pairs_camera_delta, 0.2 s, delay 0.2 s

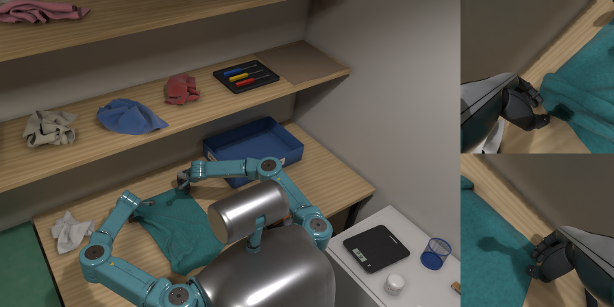R -197 159 1797, -4 76 65, -54 -57 62, 17, tips 16 31 124, 21 63 125, 4 63 125. L -410 254 1671, -4 75 66, 53 57 -63, 27, tips 15 -26 124, 22 -67 125, 4 -68 125. Base. Camera 1311, 4 -76 -65

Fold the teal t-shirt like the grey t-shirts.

R: position x=+1 y=+3 z=+2 rotation rx=-0.1 ry=+0.2 rz=-0.1 grip=+3 thumb thumb_x=+0 thumb_y=-1 thumb_z=+0 index index_x=+0 index_y=+1 index_z=+0 middle middle_x=+0 middle_y=+0 middle_z=+0 | L: position x=-15 y=+4 z=-2 rotation rx=-0.4 ry=+0.0 rz=-0.1 grip=+1 thumb thumb_x=+0 thumb_y=+0 thumb_z=+0 index index_x=+0 index_y=-2 index_z=+0 middle middle_x=+0 middle_y=+0 middle_z=+0 | base forward=+0 left=+0 turn_left=+0.0
